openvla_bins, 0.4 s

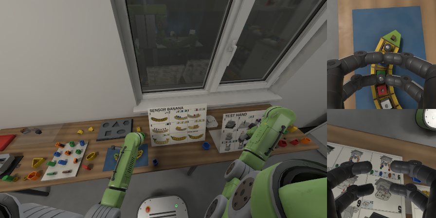R 493 203 649, 0 69 73, -94 25 -24, 23, tips 18 -19 131, 18 19 130, -18 19 130, -18 -19 130. L -277 315 721, -50 61 62, -3 -73 69, 0, tips 19 8 130, 18 -5 130, -18 -13 130, -18 13 130. Base. Camera 801, 0 -69 -73

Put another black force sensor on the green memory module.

128 128 128 128 128 128 46 128 128 128 128 128 128 128 128 128 128 128 128 128 139 139 128 128 128 0 128 128 128 128 128 128 128 128 128 128 128 128 128 128 128
